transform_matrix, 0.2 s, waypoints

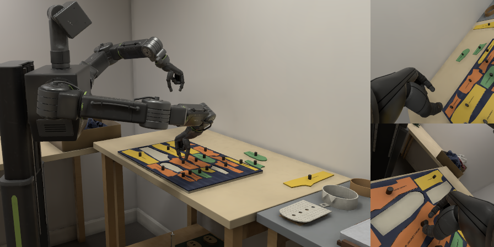R 476 96 893, 0 -2 -100, -70 71 -1, 9, tips 12 22 104, 13 51 105, 5 36 61, -8 34 55, -18 33 49. L 458 320 1121, 0 0 -100, -96 -30 0, 16, tips 12 -20 104, 12 -59 106, 6 -37 63, -8 -34 55, -18 -33 50. Base. Camera 404 -1548 1432, 5 97 -24, 100 -5 0
right matrix: -0.712 -0.703 0.000 0.476 -0.702 0.712 -0.016 0.096 0.011 -0.012 -1.000 0.893; gripper: 0.009; thumb: 0.012 0.022 0.104; index: 0.013 0.051 0.105; middle: 0.005 0.036 0.061; ring: -0.008 0.034 0.055; little: -0.018 0.033 0.049
left matrix: 0.296 -0.955 -0.002 0.458 -0.955 -0.296 -0.004 0.320 0.003 0.004 -1.000 1.121; gripper: 0.016; thumb: 0.012 -0.020 0.104; index: 0.012 -0.059 0.106; middle: 0.006 -0.037 0.063; ring: -0.008 -0.034 0.055; little: -0.018 -0.033 0.050
base: 0.000 0.000 0.000

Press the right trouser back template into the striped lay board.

right matrix: -0.712 -0.702 -0.002 0.475 -0.702 0.712 -0.006 0.096 0.005 -0.003 -1.000 0.928; gripper: 0.016; thumb: 0.013 0.020 0.104; index: 0.012 0.059 0.105; little: -0.018 0.033 0.050
left matrix: 0.296 -0.955 -0.002 0.458 -0.955 -0.296 -0.004 0.320 0.003 0.003 -1.000 1.121; thumb: 0.012 -0.019 0.105; little: -0.017 -0.033 0.049
